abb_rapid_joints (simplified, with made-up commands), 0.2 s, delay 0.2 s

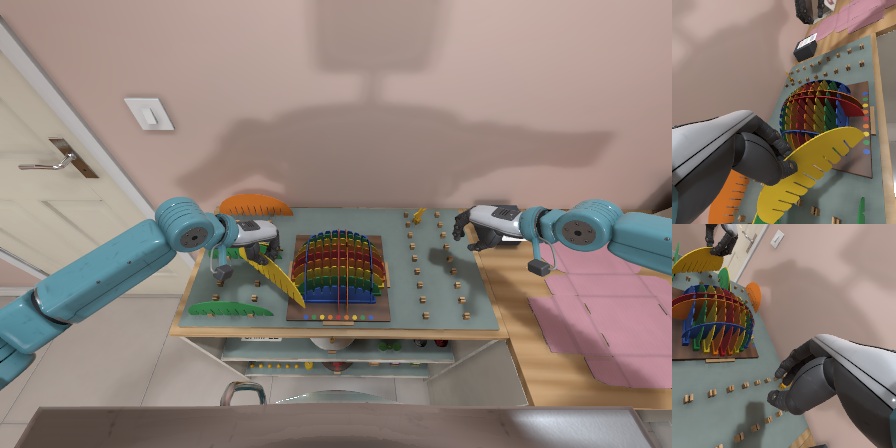R joints 62 71 -89 104 80 -21 -9, 449 -298 215, 11 9 -99, 77 63 14, 20, tips 15 30 124, 21 64 125, 4 64 125. L joints 30 43 -48 110 48 -61 6, 418 156 190, -5 0 -100, -73 68 4, 0, tips 15 -39 123, 21 -52 125, 4 -51 125. Torso joints 476. Base. Head 0 52. Camera 100 0 726, 61 0 -79, 0 -100 0
T_ROB_R: MoveAbsJ [61.5,71.4,-88.9,103.8,79.9,-20.8,-8.6], v10, fine, tool0;
T_ROB_R: g_MoveTo 19.6;
T_ROB_R: Set_thumb [15.1,29.7,124.3];
T_ROB_R: Set_index [21.4,64.3,125.4];
T_ROB_R: Set_middle [3.9,64.4,125.5];
T_ROB_L: MoveAbsJ [30.5,43.3,-48.1,110.0,48.2,-60.8,6.2], v10, fine, tool0;
T_ROB_L: g_MoveTo 0.0;
T_ROB_L: Set_thumb [15.4,-38.6,123.5];
T_ROB_L: Set_index [21.3,-51.9,124.9];
T_ROB_L: Set_middle [4.3,-50.8,124.6];
Set_torso [475.6];
Set_base [0.0,0.0,0.0];
Set_head [0.0,52.0];

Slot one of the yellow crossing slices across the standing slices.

T_ROB_R: MoveAbsJ [61.5,71.5,-88.9,103.8,79.9,-20.8,-8.7], v10, fine, tool0;
T_ROB_R: g_MoveTo 19.7;
T_ROB_R: Set_thumb [14.7,29.5,124.3];
T_ROB_R: Set_index [21.5,64.3,125.4];
T_ROB_R: Set_middle [3.9,64.0,125.4];
T_ROB_L: MoveAbsJ [38.5,38.3,-51.6,102.6,61.6,-61.1,-13.5], v200, fine, tool0;
T_ROB_L: Set_thumb [16.2,-46.5,120.8];
T_ROB_L: Set_index [20.5,-47.1,122.5];
T_ROB_L: Set_middle [4.5,-47.3,122.8];
Set_head [-0.2,52.0];
